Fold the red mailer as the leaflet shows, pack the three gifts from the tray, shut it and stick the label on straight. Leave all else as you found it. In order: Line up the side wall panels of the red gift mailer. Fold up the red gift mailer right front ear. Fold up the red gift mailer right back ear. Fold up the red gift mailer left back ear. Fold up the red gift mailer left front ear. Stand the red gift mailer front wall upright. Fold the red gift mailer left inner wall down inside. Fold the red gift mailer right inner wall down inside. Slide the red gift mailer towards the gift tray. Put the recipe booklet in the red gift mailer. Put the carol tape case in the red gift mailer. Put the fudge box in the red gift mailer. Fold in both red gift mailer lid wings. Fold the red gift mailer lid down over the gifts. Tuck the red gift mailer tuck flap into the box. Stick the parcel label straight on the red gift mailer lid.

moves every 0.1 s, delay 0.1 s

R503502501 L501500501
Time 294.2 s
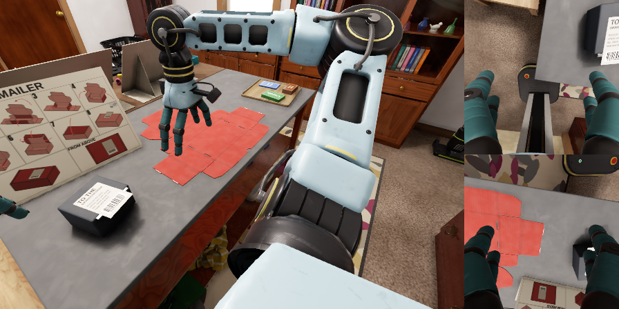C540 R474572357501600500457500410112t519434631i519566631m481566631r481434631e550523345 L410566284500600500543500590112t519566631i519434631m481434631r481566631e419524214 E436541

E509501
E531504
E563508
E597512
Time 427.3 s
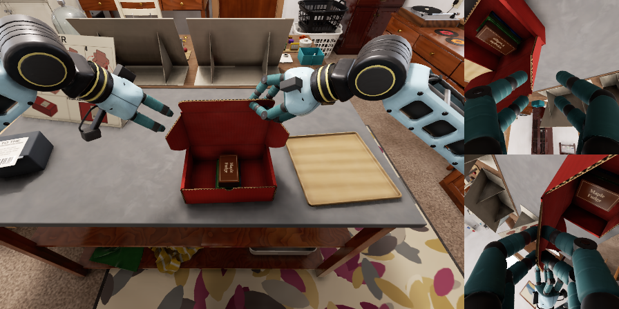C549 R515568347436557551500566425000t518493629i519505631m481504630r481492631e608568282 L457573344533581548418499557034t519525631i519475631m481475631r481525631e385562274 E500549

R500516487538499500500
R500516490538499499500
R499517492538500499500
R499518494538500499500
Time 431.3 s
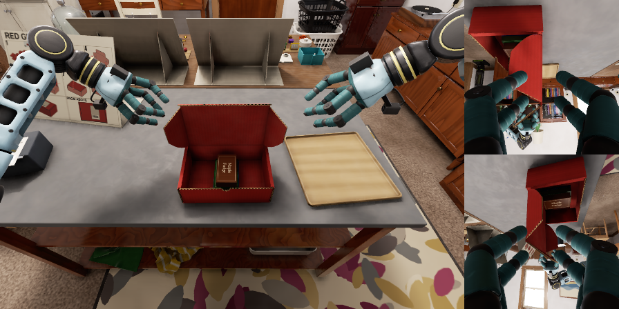C549 R545568345432572515476498403034t518475631i519525631m481525631r481475631e617558272 L453580358575567504499495600034t519525631i519475631m481475631r481525631e397570286 E500549

R495523529494489505500e472504535
R480530536513481504500
R473531536523478503500
R478524525521484502500
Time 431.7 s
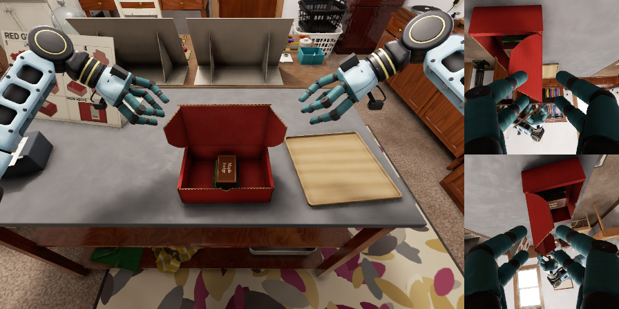C549 R544576354427568500490490401034t518475631i519525631m481525631r481475631e608560283 L453580358574567504499495600034t519525631i519475631m481475631r481525631e397570285 E500549

R487513513
hold
R499502500502500500500
hold
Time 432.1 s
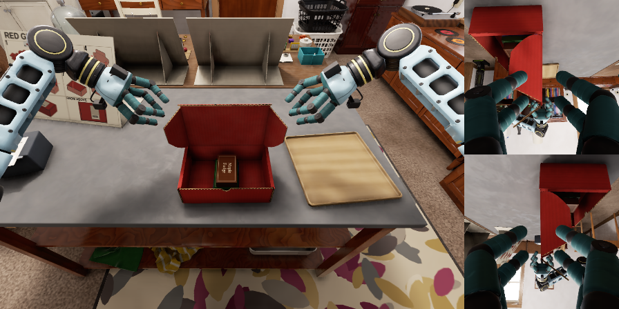C549 R539580359426567502501504400034t518475631i519525631m481525631r481475631e603563287 L453580358575567504499495600034t519525631i519475631m481475631r481525631e397570285 E500549

hold
R489501499503500500500 L508501497503500500500e498498499
R478501497505499500500 L517501495505499500500
R472501497505499500500 L523501494505499500500
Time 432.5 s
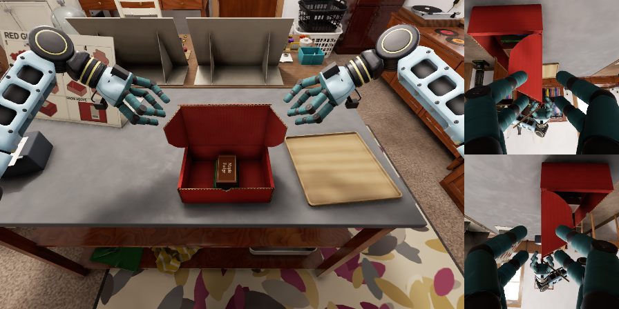C549 R538580359426567503501506400034t518475631i519525631m481525631r481475631e603563287 L454580358574567505499494600034t519525631i519475631m481475631r481525631e397570285 E500549

R472500497 L524501496
R477501495 L522501495
R482502492 L518501493
R486502489 L516501490
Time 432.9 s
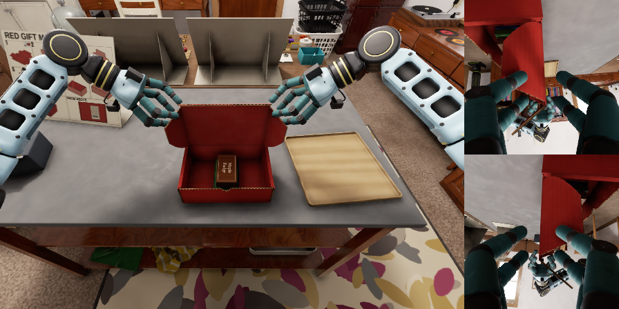C549 R529580359426567504502509400034t518475631i519525631m481525631r481475631e601564289 L462580357574566507499491600034t519525631i519475631m481475631r481525631e397571285 E500549

R486501489 L514501490
R486501491 L514501492
R486501492501500500500 L514501493501500500500i500499501
R490503488507500500500 L510503489507500500500
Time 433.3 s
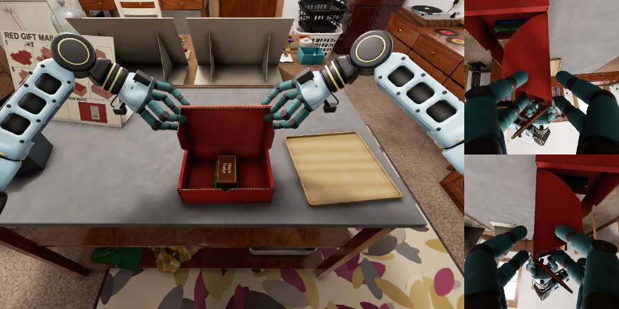C549 R524580356426567505502509400033t518475631i519524631m481525631r481475631e601565289 L467580354574567508498490600033t519525631i519476630m481475631r481525631e397573285 E500549

R495505481514500500500e519503482 L506505481514500500500
R499508476518500501500e526504474 L502508476518500500500
R500509474519500501500i500502500e526503472 L501510474519500500500
R500512475518500501500 L500512476518500500500
